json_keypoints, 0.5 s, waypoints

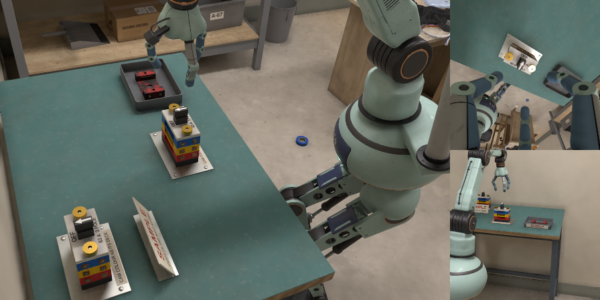R 508 157 243, 0 -9 -100, 37 -93 8, 83, tips 0 -50 147, 43 25 147, -43 25 146. Camera 505 1014 796, -9 -73 -68, -100 5 9
{"arm": {"points": [507.8, 167.8, 363.0, 488.8, 205.3, 239.3, 526.8, 109.6, 247.6], "thumb": [0.0, -49.7, 146.6], "index": [42.8, 24.7, 146.5], "middle": [-43.1, 24.9, 146.5]}}

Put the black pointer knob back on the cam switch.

{"done": true}
